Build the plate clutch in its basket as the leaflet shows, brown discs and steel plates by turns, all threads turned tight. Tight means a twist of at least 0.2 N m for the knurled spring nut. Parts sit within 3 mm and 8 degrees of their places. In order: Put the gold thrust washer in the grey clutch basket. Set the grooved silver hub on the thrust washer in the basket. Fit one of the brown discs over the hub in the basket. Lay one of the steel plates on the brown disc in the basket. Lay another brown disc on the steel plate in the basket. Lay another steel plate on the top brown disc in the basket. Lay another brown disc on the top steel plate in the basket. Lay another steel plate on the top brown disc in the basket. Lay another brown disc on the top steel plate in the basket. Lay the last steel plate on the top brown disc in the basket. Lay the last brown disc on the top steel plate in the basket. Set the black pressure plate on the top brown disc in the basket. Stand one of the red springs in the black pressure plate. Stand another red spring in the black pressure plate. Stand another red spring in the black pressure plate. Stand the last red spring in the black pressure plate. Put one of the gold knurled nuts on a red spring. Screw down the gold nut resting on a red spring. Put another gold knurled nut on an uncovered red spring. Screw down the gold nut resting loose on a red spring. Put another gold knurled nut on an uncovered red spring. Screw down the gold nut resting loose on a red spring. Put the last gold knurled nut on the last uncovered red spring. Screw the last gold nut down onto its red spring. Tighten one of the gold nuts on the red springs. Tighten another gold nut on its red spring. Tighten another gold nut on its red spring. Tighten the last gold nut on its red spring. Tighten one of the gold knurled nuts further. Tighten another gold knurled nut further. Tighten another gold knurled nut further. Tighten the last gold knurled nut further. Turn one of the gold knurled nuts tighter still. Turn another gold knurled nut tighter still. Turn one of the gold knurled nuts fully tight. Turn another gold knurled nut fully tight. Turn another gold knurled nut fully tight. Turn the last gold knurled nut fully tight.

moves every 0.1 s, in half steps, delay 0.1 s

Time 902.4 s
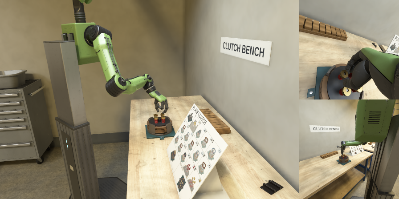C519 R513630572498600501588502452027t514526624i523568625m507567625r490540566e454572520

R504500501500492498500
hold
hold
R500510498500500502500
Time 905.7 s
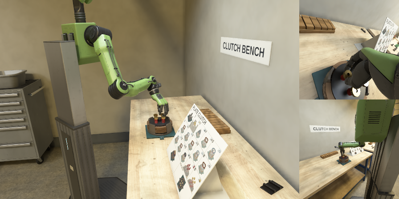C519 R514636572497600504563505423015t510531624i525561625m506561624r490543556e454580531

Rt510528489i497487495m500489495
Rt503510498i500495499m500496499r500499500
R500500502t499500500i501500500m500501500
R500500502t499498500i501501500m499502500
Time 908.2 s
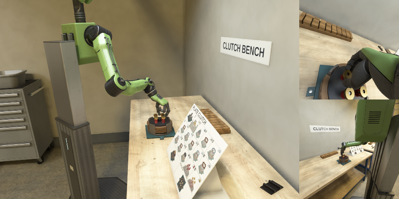C519 R514636572497600502591503459024t515527625i524566625m506566625r490540566e453572520

Rt500501499i499499499
Rt501516495i498490496m500494497r500500499
Rt503529489i497483494m499488494r500500497
Rt503531488i497482494m499488494
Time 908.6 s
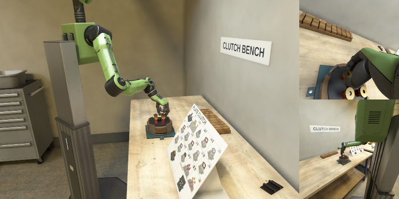C519 R514636572497600502591503459019t515529625i524563626m506563625r490540566e453572520

Rt503528490i497484495m499490496r500500497
R498500500500504500500r500500497
R500500500500512500500
R500500498500518502500r500500497
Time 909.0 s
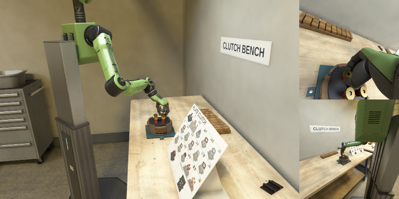C519 R514636572497600502591503458017t515530625i524563626m505562625r490540562e453572520

R500500498500522502500
R500500498500524502500r500501497
R500500498500524502500t504531487i497482493m500488494
R500500498500524502500t505534485i497481492m500486493r500501498
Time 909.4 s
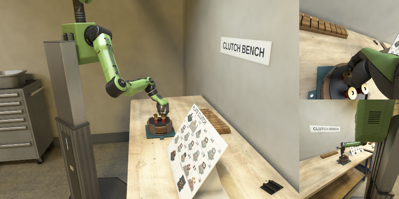C519 R514636572497600503583504445017t514530625i524562626m505562625r490541558e453575523

R500500498500524502500t505537483i497479492m500485493r500501499
R500500500500524502500
R500500500500524502500r499501499
R500500500500522500500i495482492
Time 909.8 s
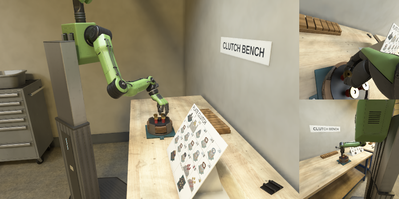C519 R514636572496600504572505431016t513530625i525561626m506562625r490542556e454578528

R500500498500518500500t507530488i496485495m499488495r500501499
R498500499500512500500t508526490i496487495m499490495
Rt508529489i497486495m500489495
Rt508531488i496485494m500488495
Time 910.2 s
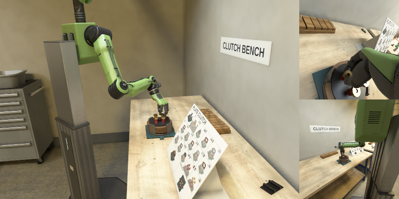C519 R514636572497600504563505422016t512530625i525561626m506562625r490543555e454580531

Rt507533486i497484493m499487494
hold
Rt503517495i498491498m500494498
Rt500499500i500500501m501500500
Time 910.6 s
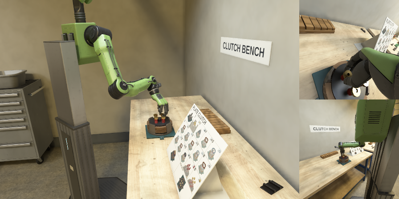C519 R514636572497600504563505422016t513530625i525561625m506562625r490543555e454580531

Rt500498500i500502500m500502500
Rt500498500i500502500m500503500
Rt500497500i499504500m500504500
Rt501496499i499506499m500507500r500499503
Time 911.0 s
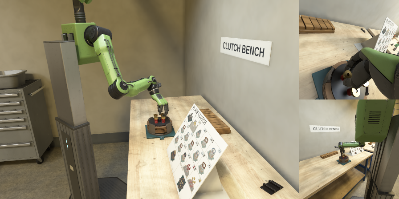C519 R514636572497600504563505422021t513527625i525563626m507563625r490543555e454580531

Rt501498499i499504499m500508500r500499505
Rm499508501r500499505
R500502498500496500500t501501500m499508502r500499505
R500502498500490500500t501501500i500499500m499508502r500499505
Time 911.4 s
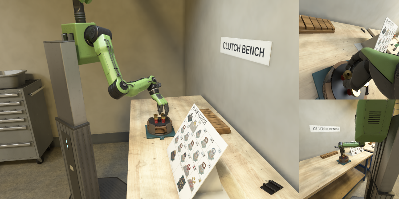C519 R514636572497600504563505422029t514524624i524568625m507567624r490542560e454580531

R498502499500480500500t501501500r500499504
R498500500500472500500t500501500m499503501r500499503
R498500500500468498500m499501500
R500500502500466498500m500497500
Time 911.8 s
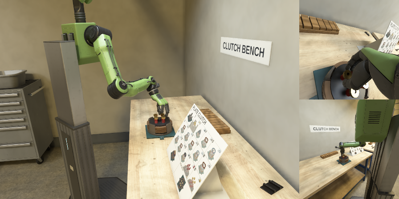C519 R514636572496600503572505431031t515525624i524567625m506575626r490541565e454578528

R499500502500466498500m501493499
R498500500500468498500
R498500500500474498500
R500500500500480498500
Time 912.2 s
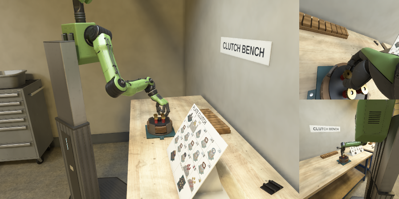C519 R514636572497600502587504450028t515526624i524567625m506569625r490540566e453574522

R500500502500488500500
R499500502
hold
R500500500500500500500t500503500i500496500m500496500
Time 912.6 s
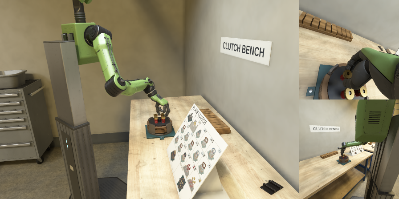C519 R514636572497600502591503459027t515526624i524567625m506568625r490540566e453572520

Rt500510500i500495500m500490500
Ri500495500m500495500
Rt500499500i500498500m499500500
Rt502512496i499492498m499495497r500500499
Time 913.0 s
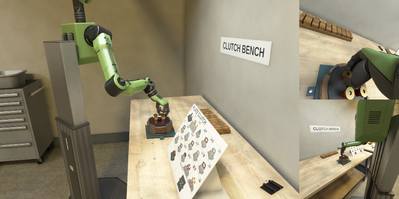C519 R514636572497600502591503459020t515529625i524565626m507563626r490540566e453572519

Rt503525490i498486495m499487494r500500497
R500500500500502500500t504530487i497484494m500486493
R500500500500508500500m500487494r500500497
R500498500500516502500t504531487i497483494m500486494r500500497
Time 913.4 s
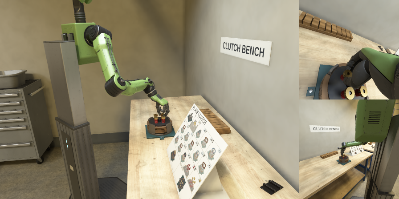C519 R514636572497600502591503458017t515531624i524563625m506562624r490540563e453572520

R500498500500520502500
R500500500500522502500t504532486m499485494r500500497
R500500500502524501500t504533486
R500500500500524502500t505534485i496483494m499485493r500501497
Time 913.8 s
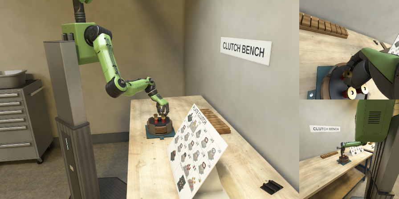C519 R514636572496600503584504445017t514531624i525563625m506562625r490540560e453575523

R500500500500524502500
R500500500500524502500t505535484i496482493m499485493r500501498
R500500500500524500500
R500500500500522500500
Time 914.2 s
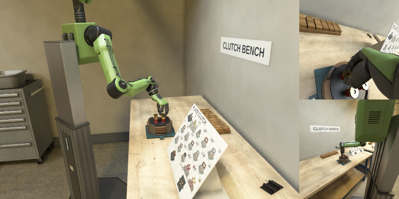C519 R514636572496600504573505431017t515530624i523563625m505561625r490541557e454578527

R500500500500520500500r500501499
R498500500500518500500
hold
hold
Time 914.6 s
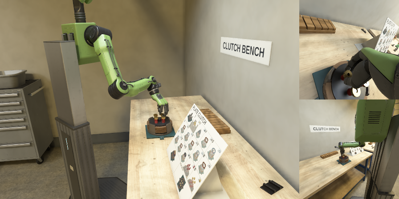C519 R514636572497600504563505423017t513530624i523562625m506561625r490542556e454580530

Rt505528489i499487495m500488494
Rt502510498i500496499m500496499
Rt500499500i500501500m500501500
R498500500t500498500i499502500m499502500
Rt500497500i499503500m499504500
Rt500497500i499504500m499505500
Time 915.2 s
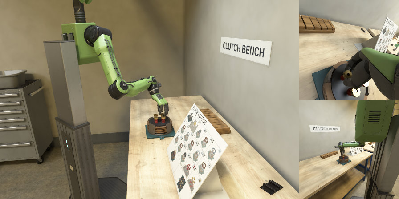C519 R514636572497600504563505422021t513528625i524564625m506562625r490542556e454580531

hold
Ri500501500m499505501
Rm499505501
R497502497500492500500i500499500m499505501
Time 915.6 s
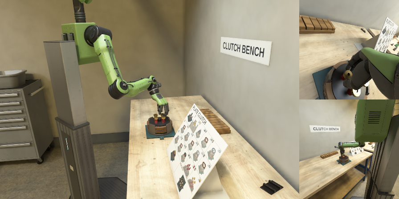C519 R514636572497600504563505422026t513525624i523568625m506564625r490542556e454580531

R497502497500484500500m499506501
R497502497500476500500
R497502497500470500500m500506501
R497502497500466500500
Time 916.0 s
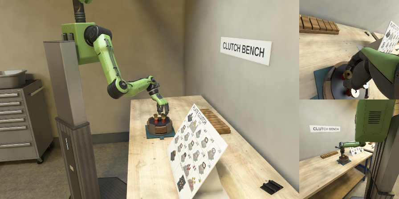C519 R514636572497600504572505431028t513525624i523567625m505569625r490542556e454578528

R498500500500466498500m501500500
R499500502500466498500t501500500m501497500r500499504
R499500502500470498500i501501500r500498506
R498500500500478498500t501501500r500498507
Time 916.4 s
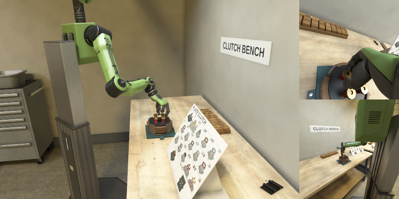C519 R514636572497600502587504450028t513525624i523567625m506569625r490542558e453574522

R500498502500484498500t501501500r500499505
Rr500500503
Rr500500502
R498500500500500500500r500500502
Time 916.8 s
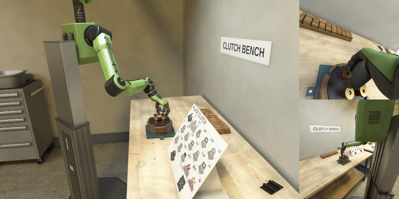C519 R514636572497600502591503459027t514526624i524568625m506568625r490540565e453572519

Rt501505500i500495500m500495500
hold
Rt500505500i500499500m500494500
Rt500502500m500499500
Rt501513496i499491498m500494497r500500499
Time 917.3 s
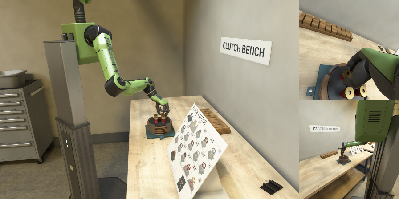C519 R514636572497600502591503459021t515529625i524566626m506563626r490540566e453572519

Rt502523492i498485496m500489495r500500497
R500500500500504500500t503525490i498485495m500488494
R500500500500512500500t503525491i497484495m499488495r500500497
R500500502500518502500r500500497
R500500502500522502500m499490496
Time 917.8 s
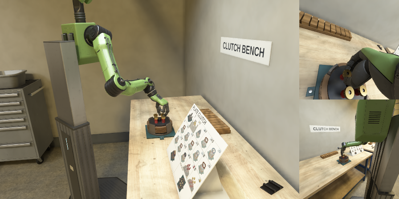C519 R514636571497600502589503455016t514531624i524564626m506561624r490540563e453573520

R500500500500524502500t505525490m500491496r500500497
R500500500500524502500
R500500500500524502500r500501497
R500500500500524502500
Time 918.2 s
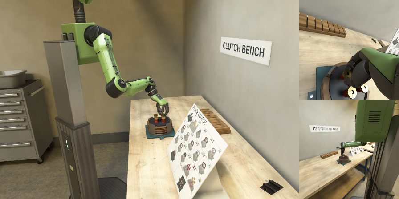C519 R514636572496600503581505441016t514531624i524564626m505560624r490540559e453576524

R500500500500522500500
R500500500500522500500r500501499
R500500500500522500500t505527489i498484494r500501499
R500500500500520502500t506531487i497483494m500489495r500501499
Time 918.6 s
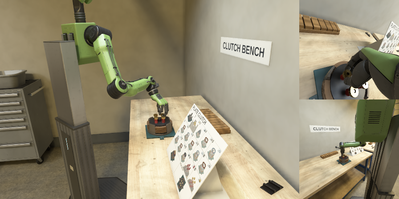C519 R514636572497600504570505429016t514531624i524564626m506560624r490542557e454578528

R500502500500514500500t508534484i497482493m500487494r500501499
Rt509536483i497482493m499486494
Ri497482493
Rt510536483
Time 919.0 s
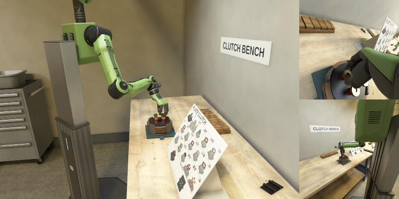C519 R514636572497600504563505422016t512531624i525563625m507561624r490543556e454580530

hold
R500500500500500500500
hold
hold
Rt511536483
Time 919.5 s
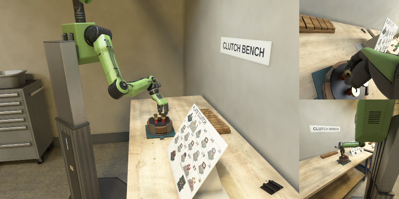C519 R514636572497600504564505423017t512530624i525563625m507561625r490543556e454579530

Rt507523492i498489496m499491496
Rt501504499i500498499m500498499
Rt500499500i500501500m500501500
Rt500498500i500503500m500503500
Rt500498499i500504500m500504500
Rt501496499i500505500m500506500r500499502
Rt502497500i499502500m500507501r500499505
Rt503499500m499508501r500499505
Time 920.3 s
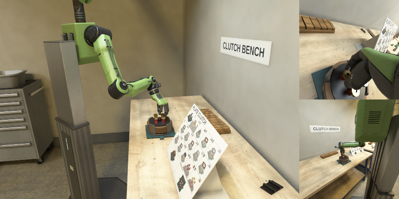C519 R514636572497600504563505423023t512526624i525567625m507562624r490543556e454580530

R500502498500498500500t502501501m499508502r500499506
R500504498500492500500m499508502r500499505
R498504499500482500500t501501500m499508502r500499504
R498504499500474500500
